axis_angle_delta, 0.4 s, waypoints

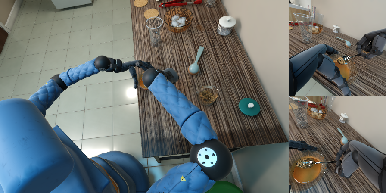R 658 -20 76, -1 24 -97, 96 -28 -8, 0, tips 16 37 107, 24 51 109, 6 44 69, -13 41 61. L 640 82 49, 0 -77 -64, -100 0 -1, 96, tips 18 28 112, 29 -106 123, 6 -105 125, -17 -101 121. Camera 345 -272 741, 27 37 -89, 64 -76 -13

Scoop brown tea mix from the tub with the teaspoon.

right position: 0.3 0.1 1.0; rotation: -0.29 -0.94 0.19 16.8; thumb: 0.1 0.4 -0.1; index: 0.0 -0.4 -0.2; middle: 0.0 0.0 0.0; ring: 0.0 0.0 -0.1
left position: 0.0 0.0 -0.3; rotation: 0.80 -0.35 0.49 0.1; thumb: -0.3 -0.4 0.2; index: 0.0 0.4 0.1; middle: 0.0 0.0 0.0; ring: 0.0 -0.1 0.0
